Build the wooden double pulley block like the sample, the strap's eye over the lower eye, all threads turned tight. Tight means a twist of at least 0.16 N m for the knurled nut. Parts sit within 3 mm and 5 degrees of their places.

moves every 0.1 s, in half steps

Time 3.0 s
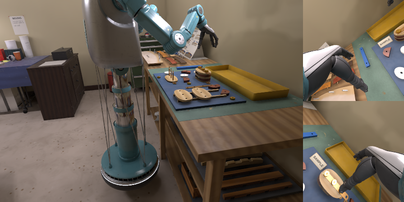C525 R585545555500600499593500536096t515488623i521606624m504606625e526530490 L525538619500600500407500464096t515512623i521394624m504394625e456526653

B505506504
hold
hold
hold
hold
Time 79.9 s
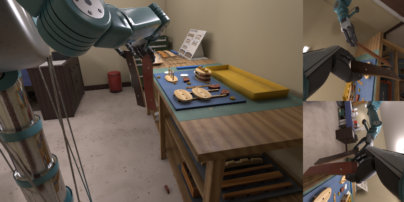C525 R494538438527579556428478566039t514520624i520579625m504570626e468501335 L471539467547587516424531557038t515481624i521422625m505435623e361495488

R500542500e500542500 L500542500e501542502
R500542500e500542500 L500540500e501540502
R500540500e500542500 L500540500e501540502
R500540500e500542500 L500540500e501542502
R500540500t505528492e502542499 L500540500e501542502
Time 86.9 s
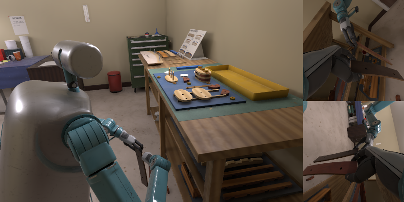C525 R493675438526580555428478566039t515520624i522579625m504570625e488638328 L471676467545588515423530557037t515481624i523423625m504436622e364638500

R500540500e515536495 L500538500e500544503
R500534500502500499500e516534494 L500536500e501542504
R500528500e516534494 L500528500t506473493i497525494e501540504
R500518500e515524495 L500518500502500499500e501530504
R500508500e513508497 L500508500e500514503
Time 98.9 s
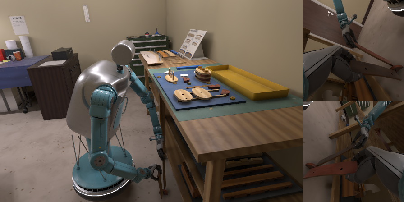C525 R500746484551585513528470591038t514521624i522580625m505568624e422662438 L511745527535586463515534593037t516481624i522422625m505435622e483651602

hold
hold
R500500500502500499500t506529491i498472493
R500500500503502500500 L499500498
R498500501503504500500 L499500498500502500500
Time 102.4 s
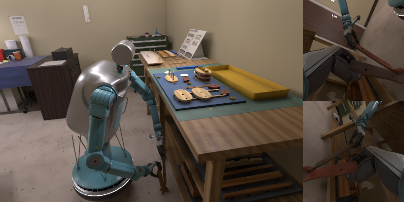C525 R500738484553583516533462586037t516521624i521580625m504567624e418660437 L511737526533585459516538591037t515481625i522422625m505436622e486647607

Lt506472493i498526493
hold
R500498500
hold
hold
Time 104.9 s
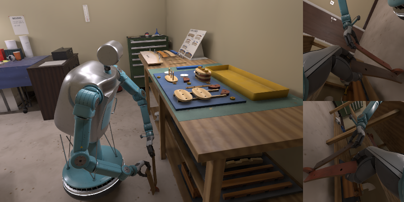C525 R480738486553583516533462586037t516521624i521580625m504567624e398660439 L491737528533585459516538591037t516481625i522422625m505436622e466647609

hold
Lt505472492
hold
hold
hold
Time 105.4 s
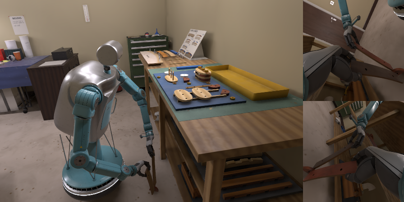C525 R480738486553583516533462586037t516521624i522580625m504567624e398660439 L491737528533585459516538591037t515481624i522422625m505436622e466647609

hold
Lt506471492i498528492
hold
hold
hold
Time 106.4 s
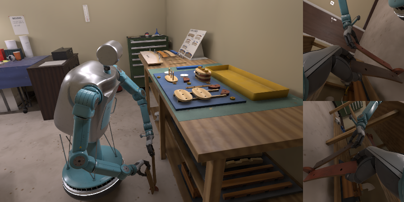C525 R480736486553583516533462586037t516521624i521580625m504567624e397660437 L491735528533585459516538591037t515481624i521422625m505436622e466647610

R501462502 L500462500496500501500
R501450502 L500450500
R500442500 L500442500496500501500
R501434502e509470434 L500434500
R503428503504498499500e528460418 L500428500
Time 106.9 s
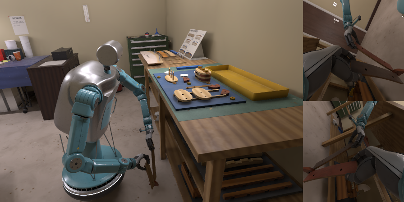C525 R480722486553583517533461586037t516521624i521580625m504567624e397654425 L491721528533584458516539591037t515481624i522422625m505436622e466641619

R504422505 L499424498
R502418506 L500422497t506473493i498526493
R501416504503500497500 L499422498
R500418503 L500420500
R500422506 L500422500
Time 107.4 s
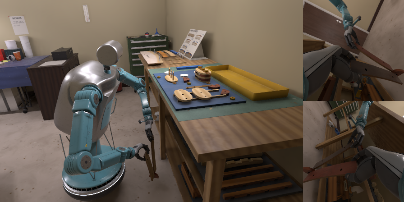C525 R480701486554582517533461586037t516521624i521580625m504567624e416637402 L491700528533584458516539591037t515481624i522422625m505436622e466631629

R501426504 L500426497
R500430503 L500434497
R500436503 L500440500
R503446503503500500500 L500448500
R503456503 L499456498
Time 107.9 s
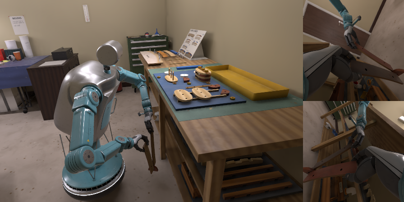C525 R480685486553583517533461586037t516521624i522580625m504567624e422626395 L491683528533584458516539591037t515481624i522422625m505436622e467623634

R501468502 L499470498
R501480502 L499480498
R501490502 L499490498
hold
hold
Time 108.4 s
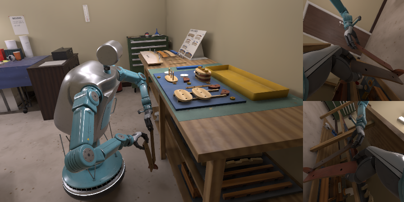C525 R480681486554583517533461586037t516521624i521580625m504567624e424624393 L491680528533584458516539591037t515481624i522422625m505436622e467621635

hold
hold
R503498503
hold
R501498504
R500498503
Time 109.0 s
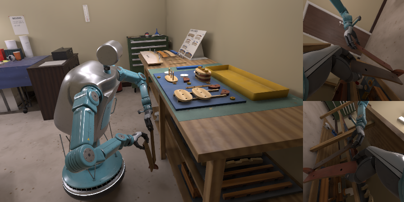C525 R480681487554583517533461586037t516521624i521580625m504567624e424624394 L491680528533584458516539591037t515481624i522422625m505436622e467621635

hold
hold
Lt507473493
hold
hold
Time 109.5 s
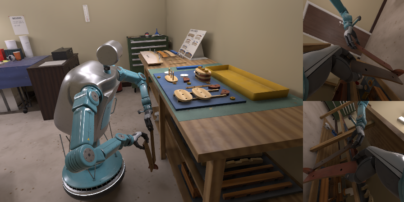C525 R480681487554583517533461586037t516521624i522580625m504567624e424624394 L491680528533584458516539591037t515481624i522422625m505436622e467621635

R501496502 L500498500
R501492502 L500492500
R501484502e501484502 L500486500e499484498
R501478502e501474502 L502478499e497474497
R501470502503500497500e500468503 L499472498e498464494
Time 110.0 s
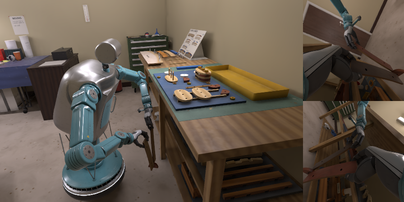C525 R480677487554583517533460586037t516521624i521580625m504567624e425621394 L491676528533584458516539591037t516481624i522422625m505436622e467618635

R500468503e497466503 L499468498497502500500e498458494
R501460502e495458504 L499460498e498450494
R501452502e495452504 L499454498497500500500e498444494
R500448503e496448501 L499448498e498440494
R500444503e496446501 L499444498e497438497
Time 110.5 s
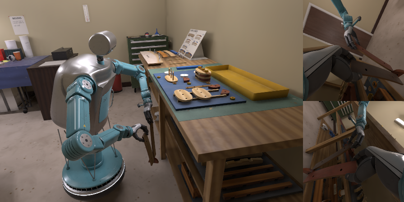C525 R480665487554582517533460586037t516521624i521580625m504567624e424608394 L491664528534584457517539590037t516481624i522422625m505436622e466604634

R500448500502500499500e496448501 L500448500e498440494
R500454500e494452502 L500454500e498444494
R501458502e493456504 L499460498e498448491
R501458502e493456504 L499458498497500500500e498446491
R500456500t508529491i498473493e493454504 L499458498e498444491
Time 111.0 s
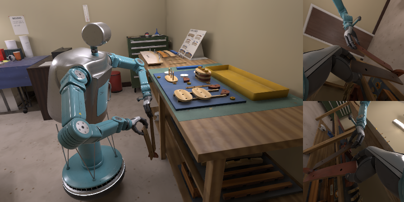C525 R480653487555582517533460586037t516521624i521580625m504567624e424595395 L491652528534584457517539590037t516481624i522422625m505436622e465589632

R498458501e491456505 L499460498e498446491
R500458503e494456505 L499458498e496446493
R501458502e494456505 L500458500e496448493
R501458502t505531490i500472493m500499499e491458505 L500460500e495450491
R501456502e491456505 L497458500e495448491
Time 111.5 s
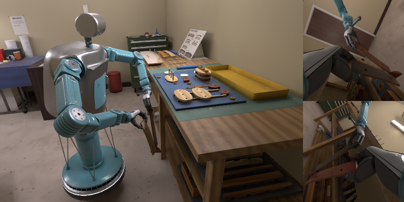C525 R480642487554582517533460586037t519521624i521580625m504566623e422583396 L491641528534584457517539590037t516481624i522422625m505436622e464575630

R500456500e491454505 L499456498e495448491
R500454500t504532490i499471493e493452504 L500456500e493448492
R500456503e494454505 L500458500e493448492
R500458503e492456507 L499458498e495450491
R500456500e493454504 L500456500e493448492
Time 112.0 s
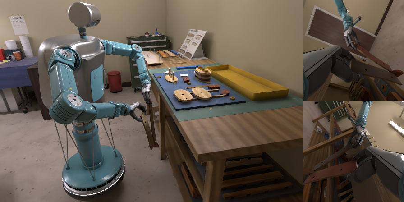C525 R480630487555582517533460586037t517521624i522580625m504566623e421570397 L491630528534584457516539590037t516481624i522422625m505436622e463561628

R500456500e493454504 L500456500e493450492
R501458502e494456505 L500458500e493452492
R501460502e494458505 L500460500e493454492
R498458501e493458504 L499460498e493454492
R498460501t505531490e493458504 L499460498e493456492
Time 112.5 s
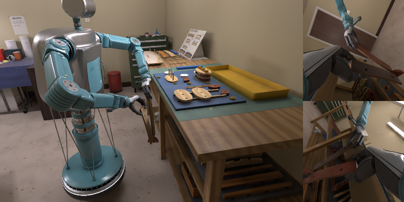C525 R480621487555582517533460586037t517521624i522580625m504566623e420557399 L491620528534584457516540590037t516481624i522422625m505436622e461548626

R500458500e494456505 L500458500e492454494
R500454500e495452504 L500456500e492452494
R500456500e494456505 L500458500e492454494
R501458502e494458505 L500458500e492456494
R501456502e494456505 L500458500498500501500e492454494
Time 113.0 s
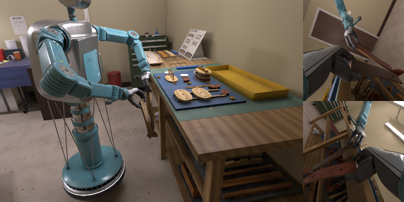C525 R480608487555582517533460586037t516521624i522580625m504566623e419544400 L491607528534584457516540590037t517481624i522422625m505436622e459535624

R498454501e495452504 L499454498e493452495
R500458500e495456504 L499458498e493456495
R500462500e494460505 L500462500e493460495
R500460503e494458505 L500460500e492460497
R500454503e495454504 L500456500t504472493i498527493e492456497
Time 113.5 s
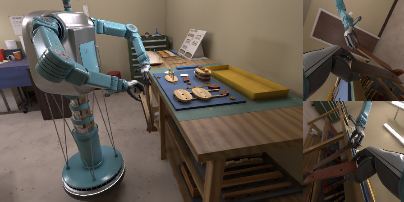C525 R480597487555582517533460586036t516521624i522580625m504566623e419532401 L491596528533584457516540590037t517481624i522422625m505436622e457523622

R500454500e495452504 L500454500e493456495
R500458500t506530490m500500501e495454504 L499458498e493456495
R498456501503498500500e495454504 L500458500e492458497
R498456501e495456504 L498458501498500501500e492460497
R501460502501500502500e497460505 L498462501e492462497
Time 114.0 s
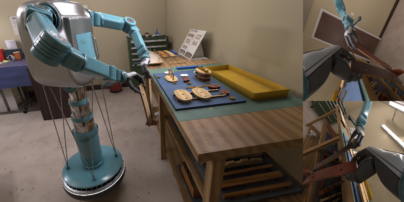C525 R480587487554582518532460586037t516522624i522580625m504567624e419518403 L491586528533584457516540590037t515481624i521422625m505436622e456511621

R501468502t506529491e495466507 L500470500e492468494
R501476502e497472505 L502476499e493476495
R498482501e500480503 L499482498e496486498
R498488501t505528492i498472493e500486500 L500488500498500501500e497494503
Re500494500
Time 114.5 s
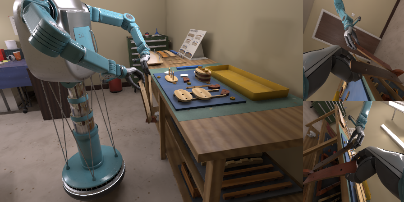C525 R480581487553583518533460586037t516522624i522580625m504567624e419511404 L491580528533584457516540590037t515481624i521422625m505436622e454505620

hold
hold
hold
R500492500 L499492498
R502486499 L499486498497498500500
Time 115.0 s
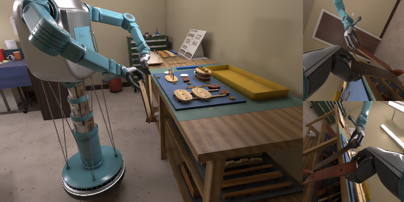C525 R480580487554583518533460586037t516521624i522580625m504567624e419510404 L491579528533584457516540590037t515481624i521422625m505436622e454505620

R503478500504498499500 L498480501
R503472500504496499500 L498474501496498501500
R504458499502494499500 L499458498496496501500
R507446499502494499500t506527492m500500499 L499446498497494500500
R507438499503494500500 L499438498497494500500
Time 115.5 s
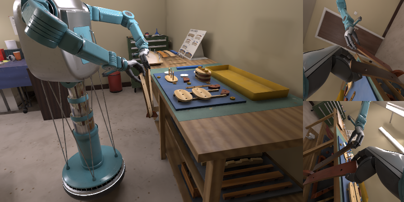C525 R482572486553582520530459586037t515521624i522580625m504567624e419504402 L491571528535584458513541591037t515481624i521422625m505436622e453501624

R507436499503494500500 L499436498498496501500
R507434499503494500500t507530491i498471493 L497434497498496501500
R507436499502494499500t507531490i498470492m500499500 L499436498498494501500
R507436499502494499500 L497436500497494500500
R507434499503494500500 L499436498496496501500
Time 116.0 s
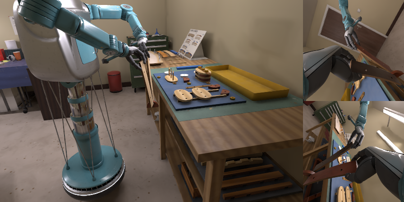C525 R484553486552582523525459588037t516522624i522580625m504567623e420490400 L490552528537584460508540591037t515481624i521422625m505436622e452489628

R506434500503494500500 L499436498497496500500
R506436500 L502436499498496501500
R506436500 L502436499
R506434500503498500500 L502436499
R504434502 L502436499497500500500
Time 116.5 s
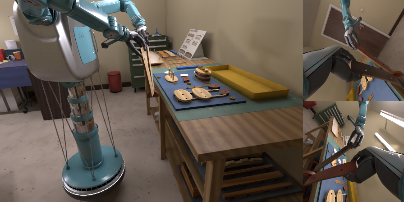C525 R485536485551582525522459588037t516522624i522580625m504567623e418476400 L491535528537584461505540591037t515481624i521422625m505436622e450474628

R504436502 L504436499
R505438503 L507436499
R510440502 L510440499
R524450503 L524452500
R537464503e512498508 L538464502
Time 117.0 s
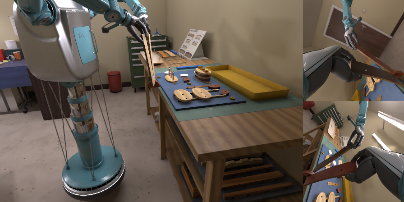C525 R489521486551582525522459589037t516522624i522580625m504567623e416464402 L494520528537584461505540591037t515481624i521422625m505436622e447458624

R548482504e522520507 L547480502
R552494503e526532506 L549494502
R549498502e526534506 L549498502
R548498504e530536511 L549498502
R548500504e529534512 L549500502e517512483
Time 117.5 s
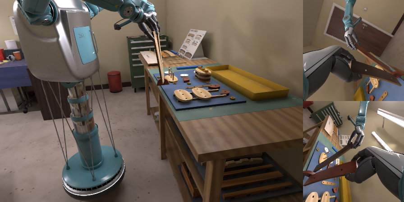C525 R502520487551582525522459589037t516522624i522580625m504567623e423469405 L508519529537584461505540591037t515481624i521422625m505436622e450454616

R549500505e529530515 L551500504e517518486
R549498505e530528517 L551500504e518522484
R548500504e528530518 L548500504e518526487
R544504502e526528518 L544504502e518530490
R537510503e521528516 L535510501e516532494
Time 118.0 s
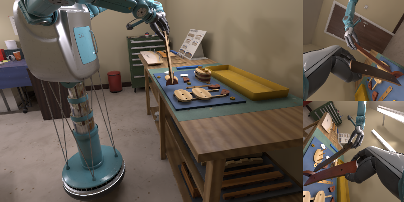C525 R515521488551582525522459589037t516522624i522580625m504567623e431476410 L520520530537584461505540591037t515481624i521422625m505436622e455459611

R522514505e516526510 L523514502e513530500
R510516502e508522503 L511516501e510526502
R501510502e503514500 L503510500e504516505
R500504500e500508500 Le501508504
Re497504497
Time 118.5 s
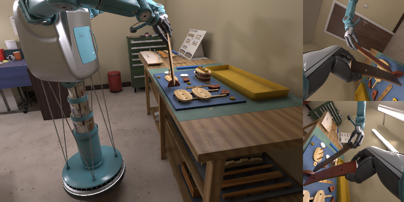C525 R517523488551582525522459588037t516522624i522580625m504567623e433479412 L523522530537584461505540591037t515481624i521422625m505436622e457464611

hold
L500500500
hold
hold
hold
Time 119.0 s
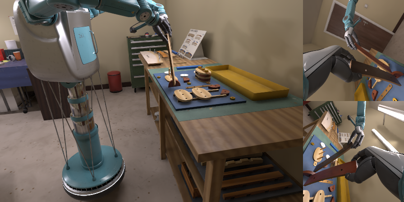C525 R517523488551582525522459589037t516522624i522580625m504567623e433479412 L523522530537584461505540591037t515481624i521422625m505436622e457464611

R497498500
hold
hold
hold
hold
hold
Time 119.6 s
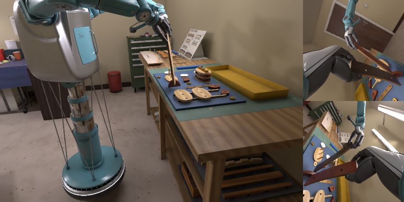C525 R517523488551582525522459589037t516522624i522580625m504567623e433479412 L523522530537584461505541591037t515481624i521422625m505436622e457464611

R496504501 L496504498
R493510501 L493508498
R489514499 L490512498e499516514
R489514499 L490514498e500520516
R492512499t506530490m501500500 L490512498e500518513
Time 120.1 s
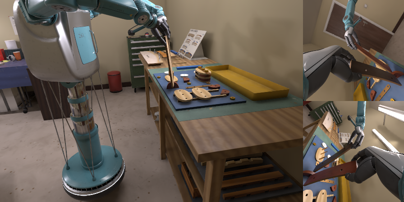C525 R515526487551582525522459589037t516522624i522580625m504567623e432480411 L521525530537584461505540591037t515481624i521422625m505436622e457466613

R492508499 L492508499
R494506500 L494506500
R497502500 L497502500
L499502498500500500500
L499500498503498500500
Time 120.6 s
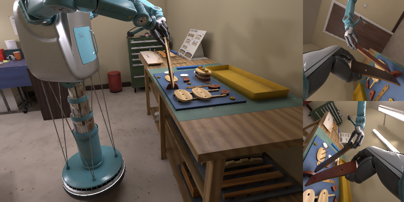C525 R514527487551582525522459588037t516522624i522580625m505567623e432480410 L520526530538584462505540592037t515481624i521422625m505436622e457467614

L498498501504498499500
L501498507507500499500
R500498503 L502498514
R500500506 L501500520503500500500
R500500506 L502500527
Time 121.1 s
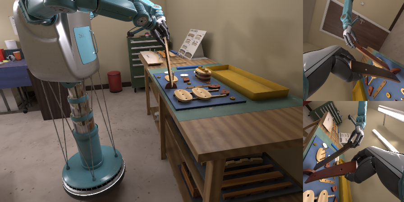C525 R514527488551582526522459588037t517522624i521580625m505567623e432481410 L520526532538586466504535594037t516481624i520422625m505436622e456464613

R500500506 L503500529e491504521
R501500504 L503498529500500500500e494510521
R501500504 L504500526t502472493e493512522
Rt502530490 L503500521e493510519
R500498500499500498500 L500498516e495504512
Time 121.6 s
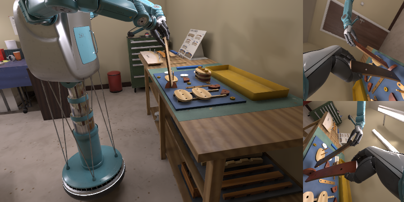C525 R514527489551582526522458588037t518521624i521580625m505567623e432481411 L521526540538586466504535594037t516481625i520422625m505436622e454466618

L499500508e497500505
L500500503502500499500e498502504
hold
hold
hold
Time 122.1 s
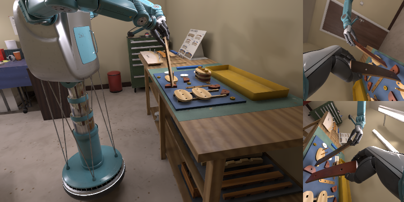C525 R514527489552582525522459588037t517522624i521580625m505567624e432480411 L521526540539586467505534594037t516481625i520422625m505436622e454466619

R498498501e499504498
R497488503e495526494 L500488500e498494501
R497472503e491548492 L499470498e497484505
R499456498500500500500e489554499 L499456498e495472504
R502450496e489550509 L498452501t502473493i500526493e495468504
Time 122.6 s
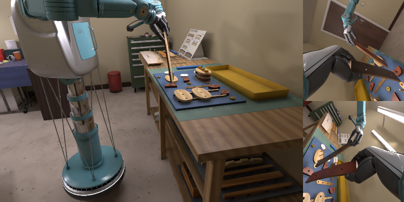C525 R514520489551582525522459589037t517522624i521580625m505567624e431488410 L520519540539586467505534594037t516481625i520422625m505436622e453463620

R503456497t502530491e492544518 L498458501e497470503
R503466500e494542521 L503466500e498480504
Re495546522 Le500496503
R502496499t504529491i499471492m500500501e497536515
Re500514506
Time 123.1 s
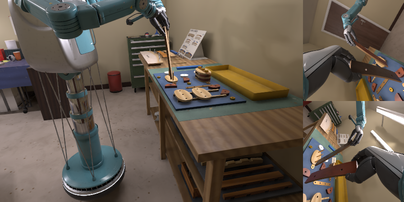C525 R514515489551582525522459589037t515521624i521580625m505568624e429499415 L521514540539586467505534594037t514481624i521422625m505436622e453459621

Rt505528491i499472493
Rt505528492i499474494
R498498501500502500500 L498498501
R484498500500508500500t504526492m500500499 L484496506500492500500
R466498497500514500500t503526493 L465496511500482500500
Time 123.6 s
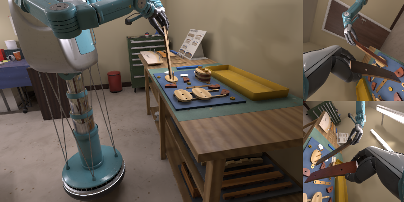C525 R513515488552582523525459588037t516521624i521580625m505568624e428499414 L519514541540586468501534594037t514481624i521422625m505436622e452458622

R449498496500520500500 L445492516500474500500
R443500498500524503500t504528492i499473494m500499500 L430492520500468500500
R449500505500526506500t504530491i499472493 L426492521500464500500
R461496510502528509500 L427490523498462501500
R475496514503530513500 L437490525498462501500e457460521
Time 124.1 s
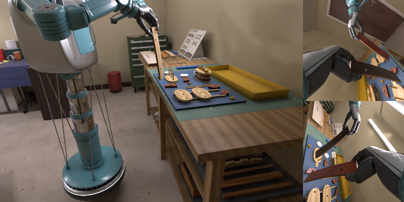C525 R500515489552585511547461579037t515521624i521580625m505568624e422500408 L501511547548586481472535589037t514481624i521422625m505436622e440443630

R483496517505530515500 L447494530501462502500t505473493e465486527
R487498519505528515500 L459496535504462505500e473496523
R491498521505528515500 L473494536505464506500e480502520
R494496521506528516500 L487494537504464507500e486508517
R497496521507526515500 L497494539502462506500e490512516
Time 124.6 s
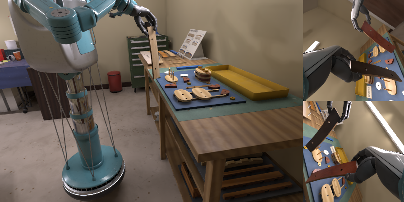C525 R497514493543590503569465564037t515521624i521580625m505568624e428503415 L493510556548588499444531577037t515481624i521422625m505436622e433443636

R498498523507526515500 L504494541502462506500e495518515
R500498521510526515500 L508492543502464509500e496518511
R500496521510526515500 L512492545502464509500e499522511
R501496520510526515500 L512492545501462507500e502524511
R503498521512526514500 L511494543499462508500e505526509
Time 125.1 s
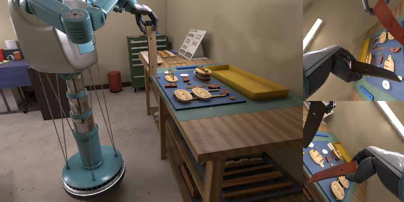C525 R496514499530595503586472542037t515521624i521580625m505567624e435504425 L495508568539591515419525553037t515481624i521422625m505436622e432448640

R501498523513526512500t505528492i499474494m500497499 L511494543499462508500e505524509
R501498523513526512500 L511494546499462508500e504514502
R501498520513526512500 L511492546498462507500
R501498520515526511500i499473493m500502500 L512492545498464507500
R501498520515526508500 L511492543498464507500
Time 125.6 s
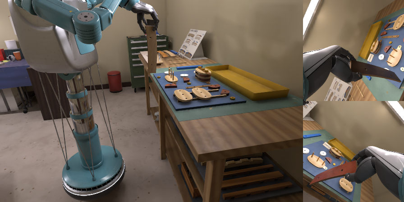C525 R496514505520598510597479514037t516521624i521580625m505566623e440505435 L497507582523594525403518519037t515481624i521422625m505436622e432451641

R500498521515526508500t504527492i499474494m500500499 L510494542498466507500
R500500521516526510500t505529492m500498499 L508494538498470504500
R500500521516526507500t505530491i499473493 L507496523500480503500
R498498520516524507500
R500498518516524507500
